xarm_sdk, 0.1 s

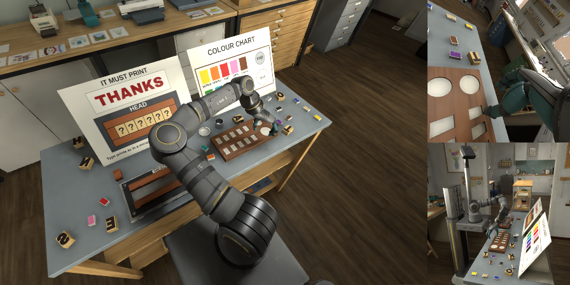R 333 -296 80, 0 0 -100, -78 -62 0, 48, tips 12 9 105, 18 69 105, 3 69 105. Base. Camera 4 122 666, 51 -30 -80, -50 -86 0
arm.set_servo_cartesian([333.0, -296.0, 80.5, 179.9, 0.2, -51.4])
arm.set_gripper_position(502)
arm.move_thumb(12.2, 9.0, 104.7)
arm.move_index(18.0, 69.2, 105.3)
arm.move_middle(2.9, 69.2, 105.0)
base.move(0.0, 0.0, 0.0)

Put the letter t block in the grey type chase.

arm.set_servo_cartesian([326.4, -372.9, 78.2, 180.1, -0.2, -64.9])
arm.set_gripper_position(501)
arm.move_thumb(12.3, 9.1, 104.7)
arm.move_index(18.0, 68.6, 105.8)
arm.move_middle(3.0, 68.5, 105.5)
base.move(0.0, 0.1, 0.0)
